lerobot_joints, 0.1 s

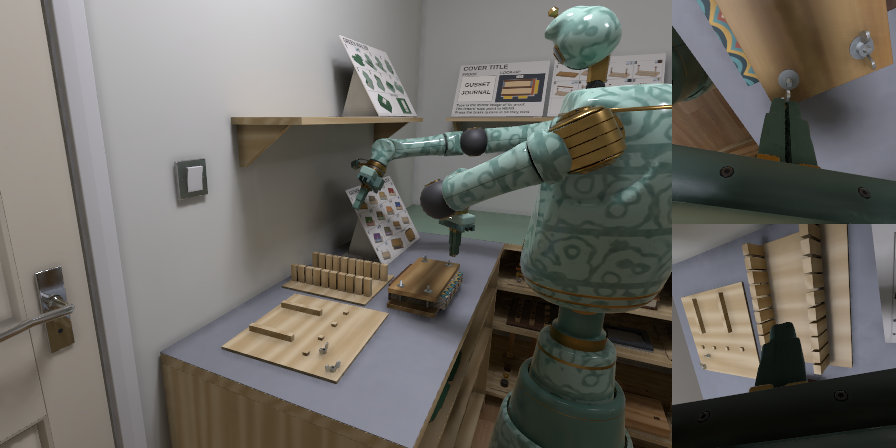R joints 88 9 -90 42 -92 68 3, 660 -29 230, 23 50 -84, 14 -87 -48, 0. L joints 66 -4 -88 86 98 -112 0, 353 -98 111, 1 -1 -100, 82 -57 1, 2. Torso joints 407. Base. Camera 42 1115 507, 50 -83 -25, -85 -52 0
{"right_j1.pos": 87.7, "right_j2.pos": 9.3, "right_j3.pos": -89.6, "right_j4.pos": 42.2, "right_j5.pos": -92.2, "right_j6.pos": 67.8, "right_j7.pos": 3.1, "right_grip.pos": 0, "left_j1.pos": 66.1, "left_j2.pos": -3.7, "left_j3.pos": -87.6, "left_j4.pos": 86.3, "left_j5.pos": 97.8, "left_j6.pos": -111.6, "left_j7.pos": 0.5, "left_grip.pos": 2, "t1.pos": 406.8, "forward.pos": 0.0, "left.pos": 0.0, "turn_left.pos": 0.0}

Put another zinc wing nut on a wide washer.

{"right_j1.pos": 87.7, "right_j2.pos": 9.4, "right_j3.pos": -89.5, "right_j4.pos": 42.3, "right_j5.pos": -92.2, "right_j6.pos": 67.7, "right_j7.pos": 3.2, "right_grip.pos": 0, "left_j1.pos": 66.0, "left_j2.pos": -3.2, "left_j3.pos": -87.4, "left_j4.pos": 86.2, "left_j5.pos": 97.5, "left_j6.pos": -111.4, "left_j7.pos": -0.3, "left_grip.pos": 0, "t1.pos": 406.8, "forward.pos": 0.2, "left.pos": 0.1, "turn_left.pos": 0.0}
